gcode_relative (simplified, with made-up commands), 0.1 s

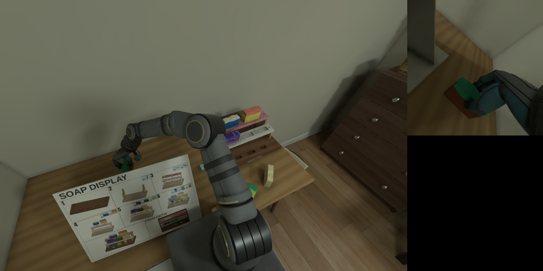R 521 275 87, -2 -2 -100, 27 96 -3, 20, tips 13 23 104, 20 56 105, 5 56 105. Base. Camera 12 127 735, 61 -28 -74, -41 -91 0

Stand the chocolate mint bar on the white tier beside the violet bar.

G91 G1 X0.5 Y-11.4 Z7.5 A-0.7 B0.0 C-4.2 S4.7
